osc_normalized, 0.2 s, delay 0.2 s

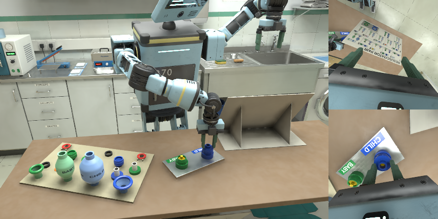R 478 38 76, 0 0 -100, 24 97 0, 38. L 339 391 464, 0 0 -100, 0 100 0, 110. Base. Camera 1298 -424 700, -86 27 -43, 30 95 -1

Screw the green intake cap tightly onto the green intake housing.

[-0.008, -0.009, 0.073, 0.000, -0.002, 0.014, 0.31, 0.000, 0.000, 0.000, 0.000, 0.000, 0.000, -1.00, 0.000, 0.000, 0.000]
